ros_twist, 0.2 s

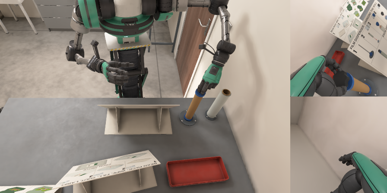R 447 -80 489, 36 93 11, 84 -37 40, 96, tips 15 -12 123, 21 106 124, 4 106 125, -13 107 122, -28 104 102. L 486 297 317, 0 1 -100, -71 70 1, 37, tips 16 -21 124, 24 -73 125, 5 -73 125, -10 -41 56, -22 -42 51. Base. Camera 956 -162 987, -57 18 -80, 25 97 4

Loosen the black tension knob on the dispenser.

right_twist: {linear: {x: 0.000, y: 0.000, z: 0.000}, angular: {x: 0.00, y: 0.00, z: 0.00}}
right_gripper: {position: 0.096}
right_thumb: {thumb_x: 0.000, thumb_y: 0.000, thumb_z: 0.000}
right_index: {index_x: 0.000, index_y: 0.000, index_z: 0.000}
right_middle: {middle_x: 0.000, middle_y: 0.000, middle_z: 0.000}
right_ring: {ring_x: 0.000, ring_y: 0.000, ring_z: 0.000}
right_little: {little_x: 0.000, little_y: 0.000, little_z: 0.000}
left_twist: {linear: {x: 0.000, y: 0.000, z: 0.000}, angular: {x: 0.04, y: -0.02, z: 1.51}}
left_gripper: {position: 0.023}
left_thumb: {thumb_x: 0.000, thumb_y: 0.000, thumb_z: 0.000}
left_index: {index_x: 0.000, index_y: 0.000, index_z: 0.000}
left_middle: {middle_x: 0.000, middle_y: 0.000, middle_z: 0.000}
left_ring: {ring_x: -0.001, ring_y: -0.006, ring_z: -0.004}
left_little: {little_x: 0.000, little_y: 0.000, little_z: 0.000}
cmd_vel: {linear: {x: 0.000, y: 0.000}, angular: {z: 0.00}}
